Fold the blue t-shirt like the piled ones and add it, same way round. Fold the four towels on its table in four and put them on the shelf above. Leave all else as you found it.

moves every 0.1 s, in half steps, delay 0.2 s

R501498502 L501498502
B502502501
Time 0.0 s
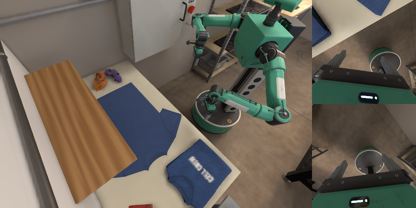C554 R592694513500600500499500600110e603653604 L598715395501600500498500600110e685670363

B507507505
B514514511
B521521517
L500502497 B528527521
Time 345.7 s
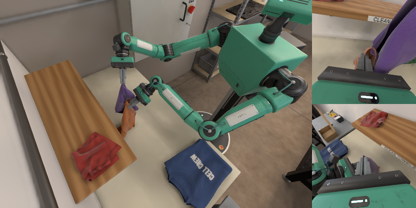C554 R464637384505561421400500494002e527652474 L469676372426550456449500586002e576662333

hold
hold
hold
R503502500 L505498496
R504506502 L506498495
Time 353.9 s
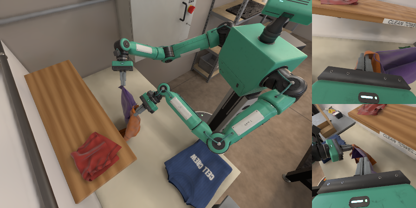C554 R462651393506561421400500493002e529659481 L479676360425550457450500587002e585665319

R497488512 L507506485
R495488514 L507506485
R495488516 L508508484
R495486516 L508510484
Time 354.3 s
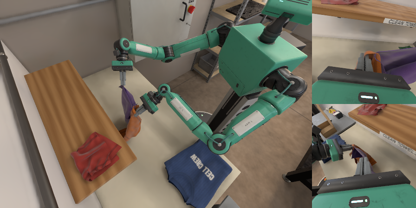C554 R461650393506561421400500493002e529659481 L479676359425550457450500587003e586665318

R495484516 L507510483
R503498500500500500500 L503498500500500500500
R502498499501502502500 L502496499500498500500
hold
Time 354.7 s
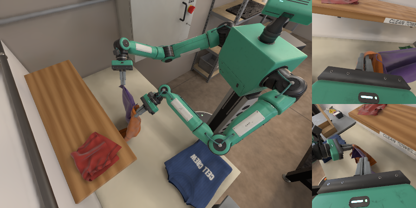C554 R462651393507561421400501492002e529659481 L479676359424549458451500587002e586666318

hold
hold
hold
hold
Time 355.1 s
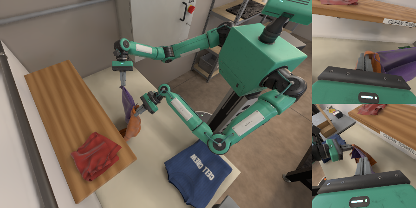C554 R462651393506562422400500493002e529659481 L479676359424549457451500587002e586666319

hold
hold
hold
hold
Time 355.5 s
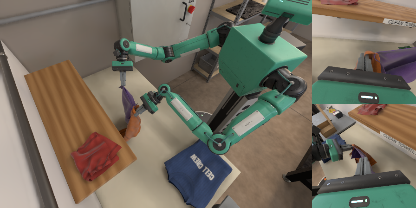C554 R462651393506562422400500492002e529659481 L479676359424549457451500587002e586666319

hold
hold
hold
hold
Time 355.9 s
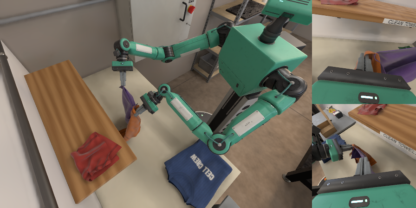C554 R462651393506562422400500492002e529659481 L479676359424549457451500587002e586666319

hold
hold
hold
hold
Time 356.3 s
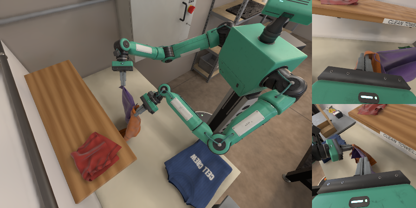C554 R462651393506562422400500492002e529659481 L479676359424549457451500587002e586666319

hold
hold
hold
hold
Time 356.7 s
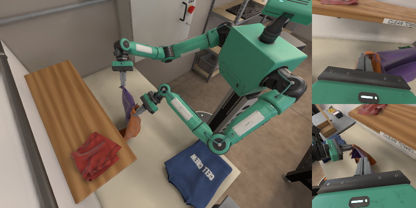C554 R462651393506562422400500492002e529659481 L479676359424549457451500587002e586666319

hold
hold
hold
hold
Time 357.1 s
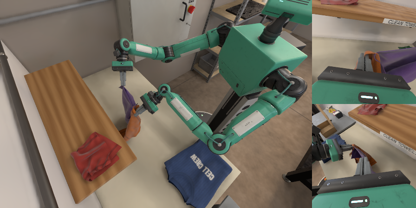C554 R462651393506562422400500492002e529659481 L479676359424549457451500587002e586666319

hold
hold
hold
hold
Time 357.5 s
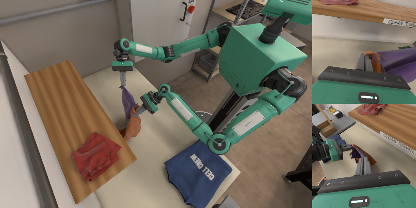C554 R462651393506562422400500492002e529659481 L479676359424549457451500587002e586666319

hold
hold
hold
hold
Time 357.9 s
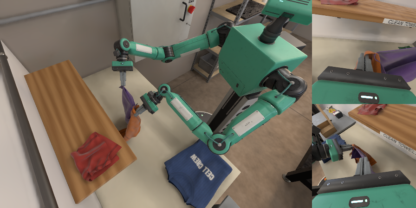C554 R462651393506562422400500492002e529659481 L479676359424549457451500587002e586666319

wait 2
R499494506498502501500 L504502492500496497500
R499492508 L503504490
R497490510 L505504489
R497488512501502502500 L506506488
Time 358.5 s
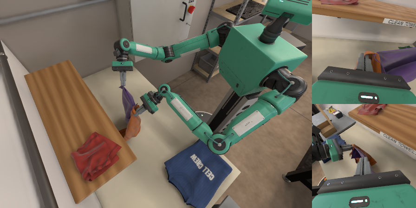C554 R462651393506561421400500493002e529659481 L479676359425550457450500587002e585665319

R497488512 L508506487
R495488514 L508506487
R495488514 L508508484
R495486516 L508508484
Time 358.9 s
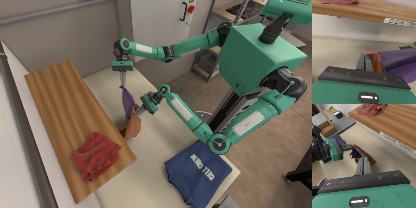C554 R462650393506561421400501493002e529659481 L479676359425550457451500587003e586666318

R493486517 L508510484
R493484517 L509510481
R491484519 L509512481
R491482519 L510512480
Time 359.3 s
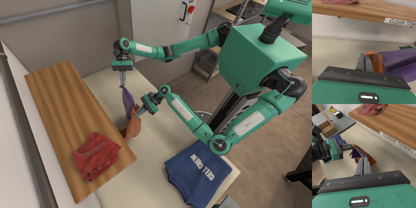C554 R461650394507562421400501492002e529659481 L479676358424549457451500587004e586666318

R491482521 L509514479
R491482521 L509512479
R491482521 L509514479
R493484517 L509510481
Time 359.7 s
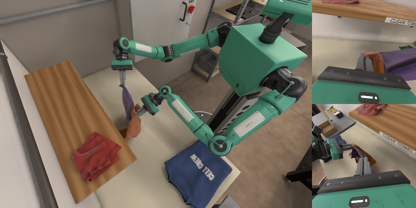C554 R461649394507562421400501492002e529658481 L480677357424549457451500587004e587667317

R491484519 L509512479
R492482520 L509514479
R492482520 L509514479
hold
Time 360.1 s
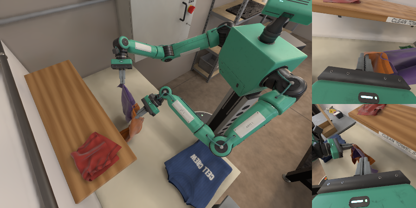C554 R460649395507562422400501492002e529658481 L480678357424549458451500587003e588667316

L509512479500492497500
hold
hold
hold
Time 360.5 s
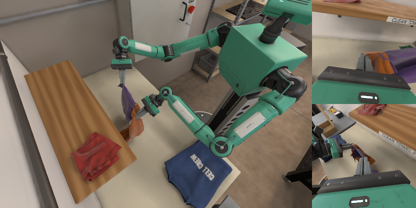C554 R461649395507562422400501492002e529657481 L481678357424549458451500587003e588667316

hold
hold
hold
hold
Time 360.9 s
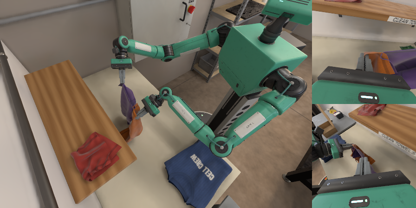C554 R460649395507561421400501492002e529658482 L481678356424549457451500587003e588667316

hold
hold
hold
hold
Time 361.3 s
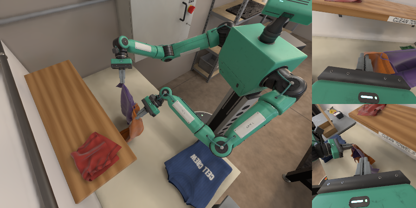C554 R460649395507561421400501492002e529658482 L481678356424549457451500587003e588667316

hold
hold
hold
hold
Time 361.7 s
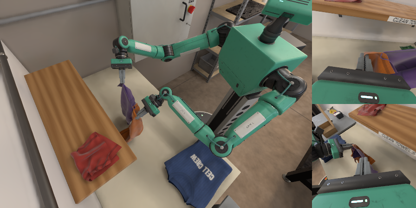C554 R460649395507561421400501492002e529658482 L481678356424549457451500587003e588667316

hold
hold
hold
hold
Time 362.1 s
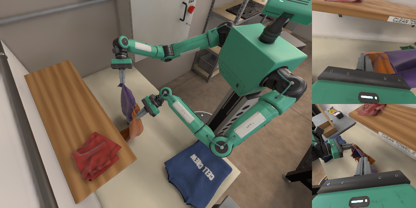C554 R460649395507561421400501492002e529658482 L481678356424549457451500587003e588667316

hold
hold
hold
hold
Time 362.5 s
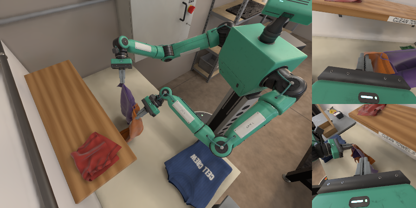C554 R460649395507561421400501492002e529658482 L481678356424549457451500587003e588667316

hold
hold
hold
hold
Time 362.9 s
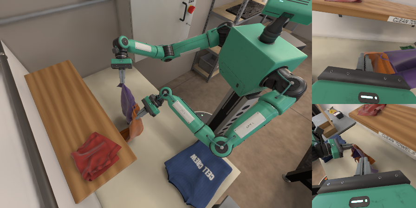C554 R460649395507561421400501492002e529658482 L481678356424549457451500587003e588667316

hold
hold
hold
hold
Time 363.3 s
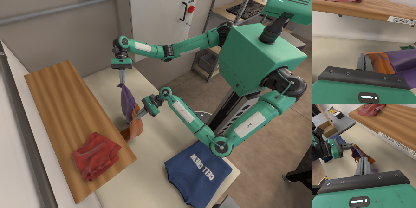C554 R460649395507561421400501492002e529658482 L481678356424549457451500587003e588667316

hold
hold
hold
hold
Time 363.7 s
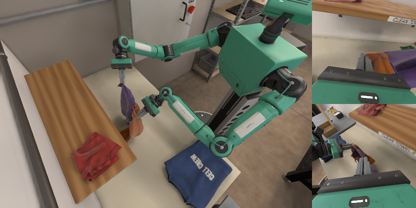C554 R460649395507561421400501492002e529658482 L481678356424549457451500587003e588667316

hold
hold
R491484519 L506510481
R491482521 L508512480
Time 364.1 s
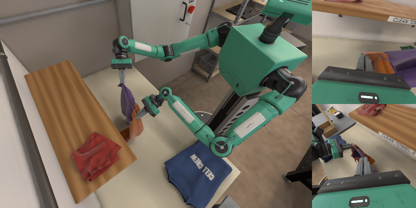C554 R460649395507561421400501492002e529658482 L481678356424549457451500587003e588667316

R492482523 L510512476
R490480524 L510514476
R489480525 L510514473
R487478527 L510516473
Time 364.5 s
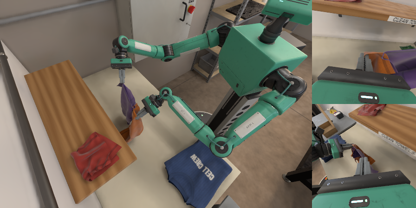C554 R460649396507561421400501492002e528657482 L481678356424549458451500587003e589668316

R487478527 L512516472
R488476528 L512516472
R488478528 L510514473
R487478529 L511516470
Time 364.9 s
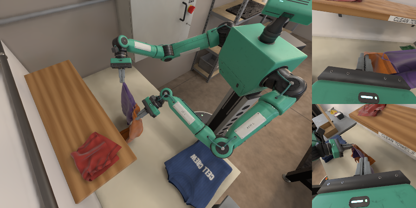C554 R460648396507561421400501492002e528657482 L482679355424549458452500587003e590668315

R487478529 L512518469
R488476531 L511520467
R488476531 L511520467
R486476532 L513520466
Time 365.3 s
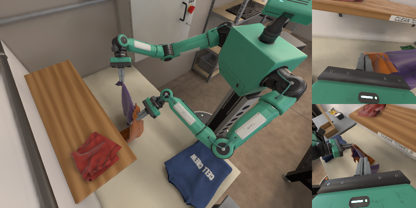C554 R460647397508561421400502492002e528657482 L482679355423549458452499588004e590668314

R485476531
hold
hold
hold
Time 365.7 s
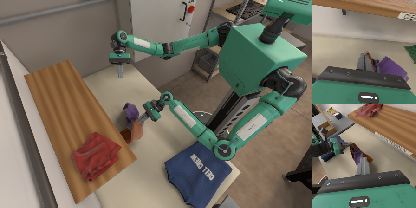C554 R457644401505561421400500493000e527655484 L483682351426550456449500586002e592669313

R503498500 L503498500
hold
hold
hold
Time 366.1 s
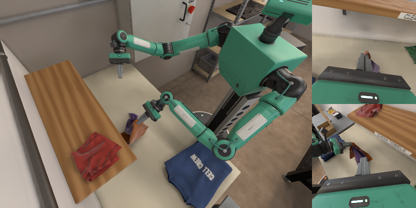C554 R457644401505562421400500494000e527655484 L483682351426550455449500586002e592669313

hold
hold
hold
hold
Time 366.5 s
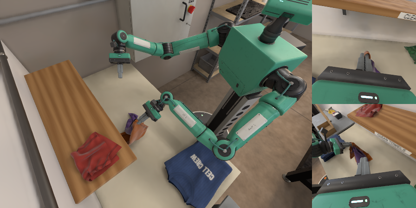C554 R457644401505561421400500494000e527655484 L483682351426550455449500586002e592669313

hold
hold
hold
hold
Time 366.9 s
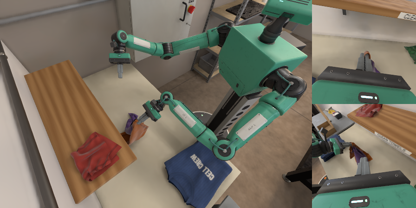C554 R457644401505562421400500494000e527655484 L483682351426550455449500586002e592669313

hold
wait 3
Re494486512
R504496499e490472534
R504496499e489462543
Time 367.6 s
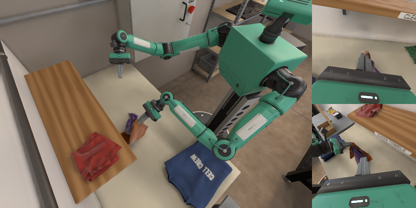C554 R457644401505561421400500493000e527655484 L483682351426550455449500586002e592669313

Re490458541
Re489452540
R503498500e490452534
Re491452529
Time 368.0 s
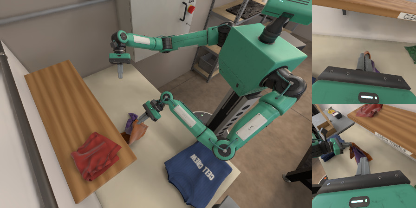C554 R457644401505562421400500494000e525645496 L483682351426550455449500586002e592669313

Re493454525
Re494452522
R504498499e493448517
R504498499500498500500e496446515
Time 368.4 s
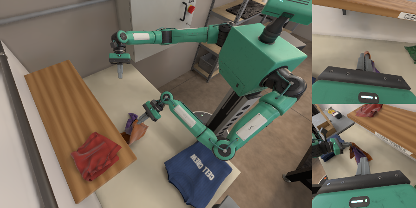C554 R457644401505561421400500494000e524635503 L483683351426550455449500586002e592669313

Re495452506
hold
R503498500
hold
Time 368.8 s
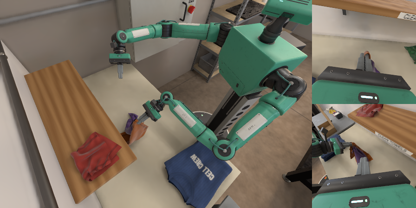C554 R457644401505561421400500493000e523626506 L483682351426550455449500586002e592669313

hold
hold
R520522503493506500510 L503494498502500496500
R535548504486510501516 L503492498504500492500
R542562504481512501500e525556551 L503492500506500491500
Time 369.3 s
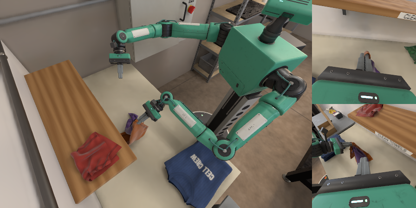C554 R457645401505561421400500494000e523626506 L483682351426550456449500586002e592669313

R542556497481512501509e526552543 L502492503506500491500
R544558493480512500500e527554537 L503492500507500490500
R544554486480512500508 L503492498507500490500
R543554481480512500500 L503492498507500490500
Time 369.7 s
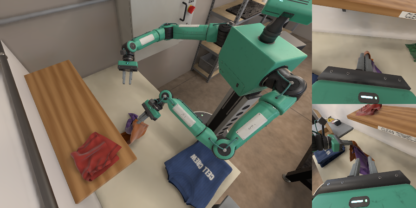C554 R465658402497550414400499503025e528637518 L483681351430557458449500586002e591668313

R544550476480512502503 L503492498506500488500
R545548470480512502500 L502492499508500484500
R543542464481512504503 L502492499510500483500
R547540459482512503500 L503492500510500483500
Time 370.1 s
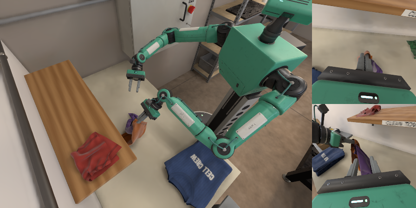C554 R475671396488535407401500513036e536651524 L483680351436567462449500586002e588665314

R547538456485512503500e511536487 L503492498509500486500
R548532453485512503500e506530481 L503492498509500486500
R548530450485510503505e504530475 L503492498509500486500
R549526448485510503500e495520469 L503492500509500486500
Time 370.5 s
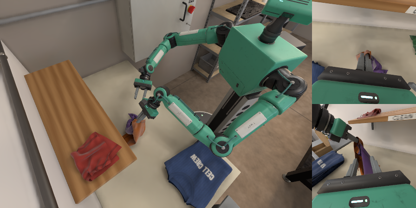C554 R484680387478523405402500522039e538659523 L483678351444576467449500586002e586663316

R543520450485510503500e483498466 L503492500508500487500
R530510466e484492475 L503494500506500491500
Re496500488
L504498499500500500500
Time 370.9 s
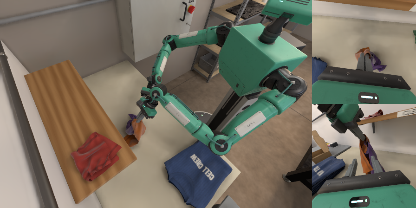C554 R492685378472514405404500528044e536659517 L483677351452583472449500586002e583661317

hold
hold
L502498499
R505496496
R508494497e495498494
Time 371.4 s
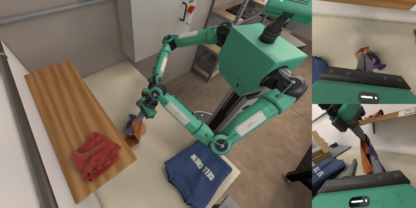C554 R492685378472514405404500528044e536658517 L483677351452583472449500586002e583661317

R508494497e496498495
Re499504496
hold
hold
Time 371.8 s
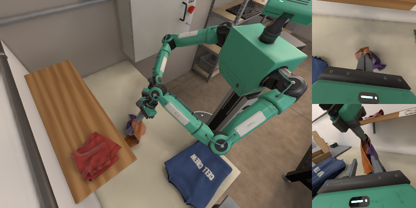C554 R493684378472514405404500528044e535657517 L483677351452583472449500586002e583661317

R505494496500500500497
R503490490501492502500
R493492500503488500500
R484504519504488499500e557598483
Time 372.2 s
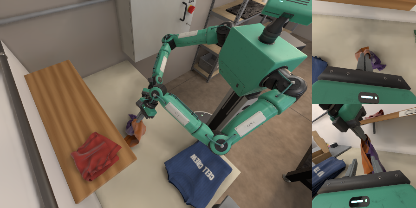C554 R493684377473514405404500527041e537662516 L483677351452583472449500586002e583661317

R485494516503486500496e534556478
R484494509506478501500
R480492507507470500497
R481494504507468500500
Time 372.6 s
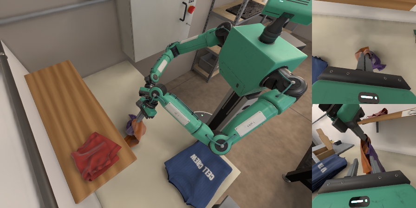C554 R490684379484517403401500516037e545675513 L483677351452583472449500586002e583661317

R483494500507468500500
R487496492507468500500
R487498489506468501496
R491500487507466503500
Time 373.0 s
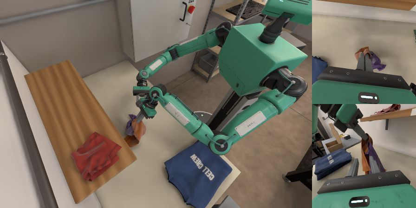C554 R486683380505521402400500495034e542675506 L483677351452583472449500586002e583661317

R491500484507468503500
R493500480507468503500
R495502479507468503496
R497504475507468503500
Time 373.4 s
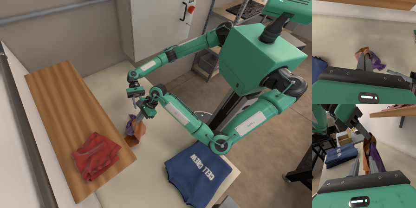C554 R482683377530526408405499468030e534668489 L483677351452583472449500586002e583661317

R497504472507470503500
R500502480507480503500
R504498492
hold
